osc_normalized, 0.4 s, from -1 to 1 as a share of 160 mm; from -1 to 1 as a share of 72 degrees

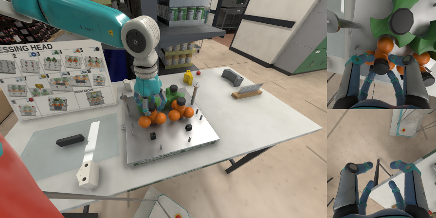R 381 -341 1014, 0 1 -100, 63 78 0, 54, tips 0 -34 123, 34 0 123, 0 34 123, -34 0 123. L 365 218 940, 1 0 -100, 94 34 0, 44, tips 0 28 123, 28 0 123, 0 -29 123, -29 0 123. Base. Head 30 46. Camera 146 40 1216, 60 35 -72, 50 -87 0

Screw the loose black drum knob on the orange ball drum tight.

[0.000, 0.000, 0.000, 0.000, 0.000, 0.000, 0.15, 0.000, 0.000, 0.000, 0.000, 0.000, 0.000, 0.000, 0.000, 0.000, 0.000, 0.000, 0.000, -0.003, 0.000, 0.000, -0.001, 0.001, 0.156, 0.49, 0.000, -0.035, -0.003, -0.031, 0.000, -0.002, 0.000, 0.030, -0.002, 0.038, 0.000, -0.002, 0.000, 0.000, 0.000, 0.000, 0.000]
